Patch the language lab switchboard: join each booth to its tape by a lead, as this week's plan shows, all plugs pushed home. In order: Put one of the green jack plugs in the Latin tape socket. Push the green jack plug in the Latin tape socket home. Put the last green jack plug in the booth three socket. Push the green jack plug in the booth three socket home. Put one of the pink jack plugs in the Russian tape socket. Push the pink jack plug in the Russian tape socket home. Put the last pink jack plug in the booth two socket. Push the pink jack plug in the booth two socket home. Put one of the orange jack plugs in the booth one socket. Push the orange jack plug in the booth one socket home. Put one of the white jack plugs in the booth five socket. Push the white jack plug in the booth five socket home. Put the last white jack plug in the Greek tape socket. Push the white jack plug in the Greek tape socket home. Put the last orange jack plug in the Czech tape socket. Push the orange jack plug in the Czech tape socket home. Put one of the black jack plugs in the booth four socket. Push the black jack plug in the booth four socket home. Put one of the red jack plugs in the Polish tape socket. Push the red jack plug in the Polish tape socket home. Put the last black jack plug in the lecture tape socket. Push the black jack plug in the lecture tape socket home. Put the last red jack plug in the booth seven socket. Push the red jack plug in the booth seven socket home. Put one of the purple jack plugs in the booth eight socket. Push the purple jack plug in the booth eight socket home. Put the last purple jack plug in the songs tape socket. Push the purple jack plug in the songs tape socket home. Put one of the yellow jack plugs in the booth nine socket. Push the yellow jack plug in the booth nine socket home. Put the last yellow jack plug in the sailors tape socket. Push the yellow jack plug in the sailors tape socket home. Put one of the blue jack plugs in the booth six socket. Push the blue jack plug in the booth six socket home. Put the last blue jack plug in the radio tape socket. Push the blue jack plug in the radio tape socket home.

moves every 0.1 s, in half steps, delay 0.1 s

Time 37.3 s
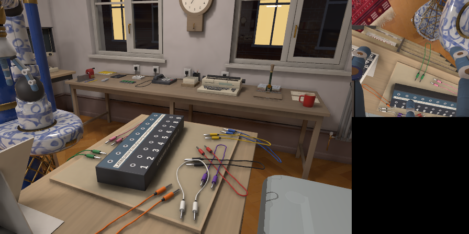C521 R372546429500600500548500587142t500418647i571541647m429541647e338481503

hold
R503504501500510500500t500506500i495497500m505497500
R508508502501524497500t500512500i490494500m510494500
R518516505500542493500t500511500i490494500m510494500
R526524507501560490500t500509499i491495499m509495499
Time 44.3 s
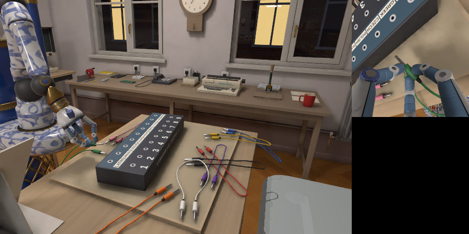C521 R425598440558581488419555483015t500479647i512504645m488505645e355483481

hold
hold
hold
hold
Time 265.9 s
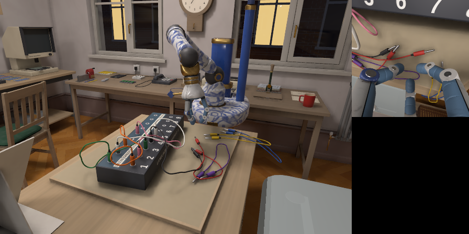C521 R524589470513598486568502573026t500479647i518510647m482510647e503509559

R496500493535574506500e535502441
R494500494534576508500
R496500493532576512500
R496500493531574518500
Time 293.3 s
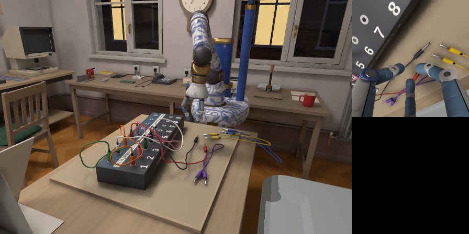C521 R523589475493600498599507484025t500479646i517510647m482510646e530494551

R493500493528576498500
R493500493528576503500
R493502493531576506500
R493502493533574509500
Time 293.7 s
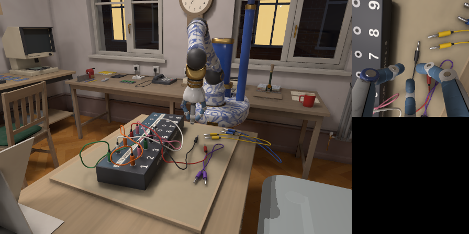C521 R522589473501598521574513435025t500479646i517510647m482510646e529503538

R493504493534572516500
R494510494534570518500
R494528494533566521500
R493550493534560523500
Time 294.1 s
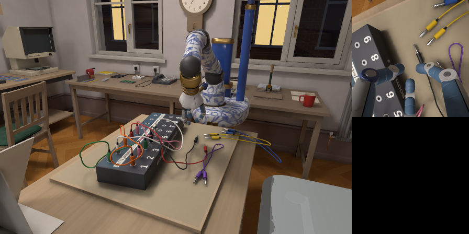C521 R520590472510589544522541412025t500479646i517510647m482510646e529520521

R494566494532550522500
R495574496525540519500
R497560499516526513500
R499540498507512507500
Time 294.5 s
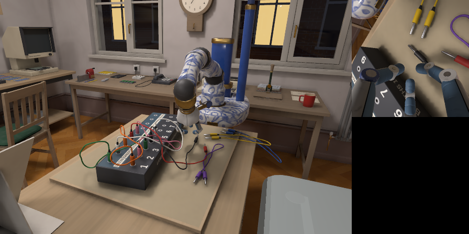C521 R519602472515581557486559420025t500479646i517510647m482510646e530535513

R500518500502504503500
hold
hold
R500500500
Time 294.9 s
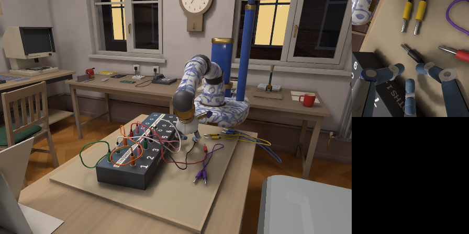C521 R519608472516579560480562424025t500479646i517510647m482510646e530540511

hold
R503500501
R510500508
R518500512
R521500513500502500500
R521500513
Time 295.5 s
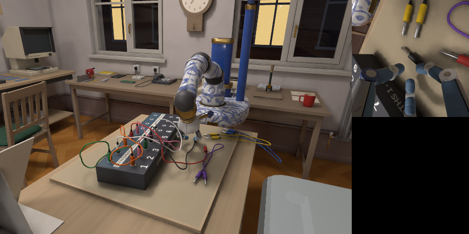C521 R521608473515579560480561424025t500479646i517510647m482510646e530537512

R522502514
R518504512
R511512505
R503516501
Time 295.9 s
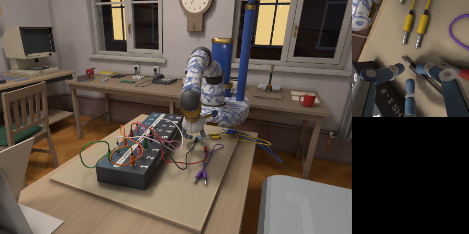C521 R526608476516579559479561424025t500479646i517510647m482510646e531532514

R500516500
R498512501
R498510501
R500508500
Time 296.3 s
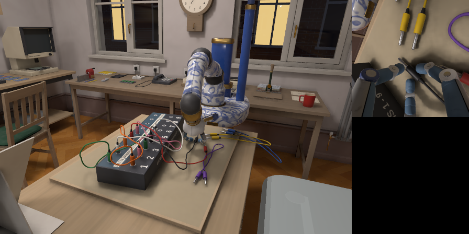C521 R526612476516579559479562424025t500479646i517510647m482510646e531533513

R500508500i501502500
hold
Ri501504501m500503501
Ri501505501m500504502
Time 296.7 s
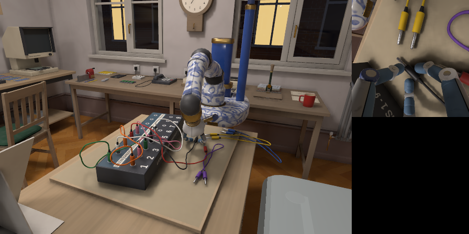C521 R526612476516579559479561424024t500479646i518507646m482508645e531534513

Ri487495497m512496499
Ri484495495m515494495
R501504502502500499500i487495496m513496496
Ri490497496
Ri490499496
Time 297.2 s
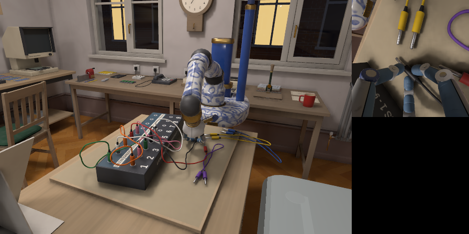C521 R526613476516579560479562424015t500479646i512504645m487504645e531534513

hold
hold
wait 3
R500492500
R498482501
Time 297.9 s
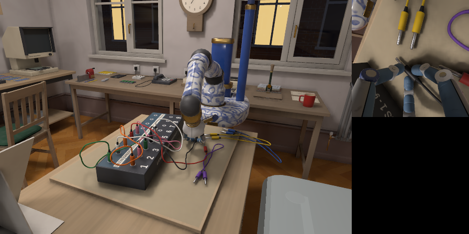C521 R526613476516579560480562424015t500479646i512504645m487504646e531534513

R497464502497500499500
R495448503493500497500
R489432505489498495500e486452533
R483420507484496494500
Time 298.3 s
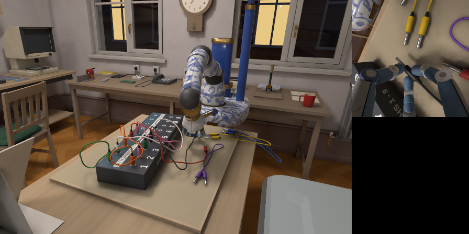C521 R525606476517580558480560423015t500479646i512504645m487504646e531529515

R477410508480496492500
R477406508479496490500
R474406508479496490500
R472410509474496491500
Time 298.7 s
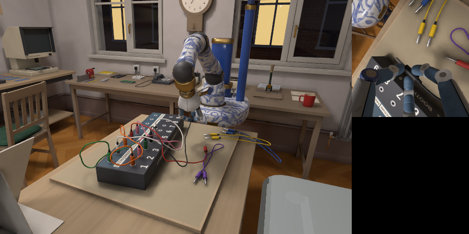C521 R520585478520587545486548413015t500479646i512504645m487504646e528513528

R466418513467494491500
R454428518458490487500
R441442523442486486500
R427456527431484486500
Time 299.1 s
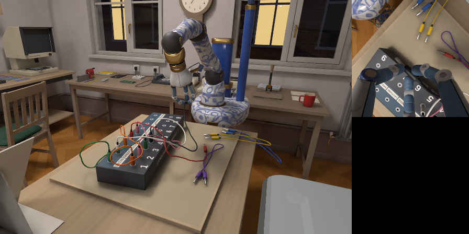C521 R512568480526594520495522403015t500479646i512504645m487504646e525499546

R422466530425482492500
R416474529423484496500
R411484533428484500500
R405496534431486505500
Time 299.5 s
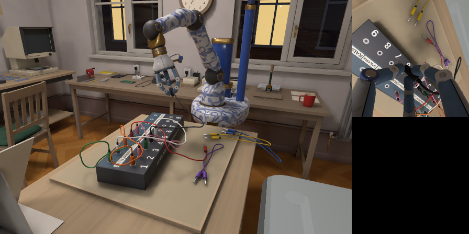C521 R495561485532590471508467406015t500479646i512504645m487504646e524491568

R404506533433490508500
R410512531439492509500
R429528523452494510500
R452546515465498509500
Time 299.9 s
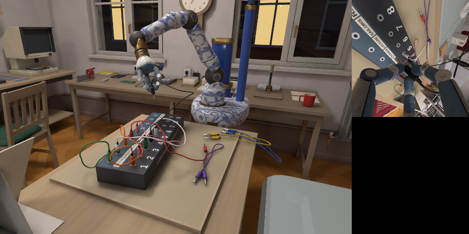C521 R477561490531572438516432429015t500479646i512504645m487504646e518492578

R481566508477498506500
R498578504488498503500
R504576499494500502500
R506566498
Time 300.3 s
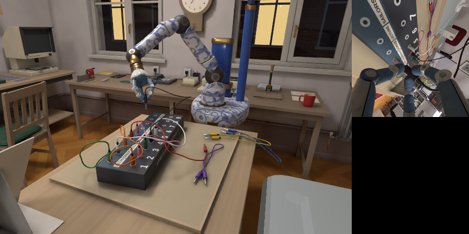C521 R471576491530560425521420444015t500479646i512504645m487504646e507500583

R504546499498500501500
R503524501
R500510500
hold
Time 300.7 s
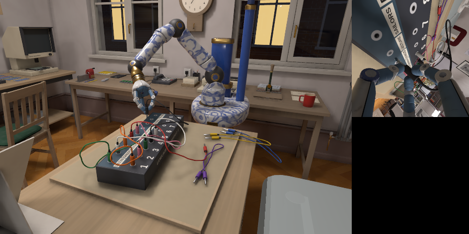C521 R472585491529559424521419445015t500479646i512504645m487504646e503502584

R500500500
hold
hold
hold
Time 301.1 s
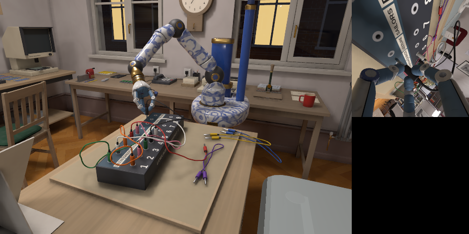C521 R472585491529559425521419445015t500479646i512504645m487504646e503502584

hold
hold
hold
hold
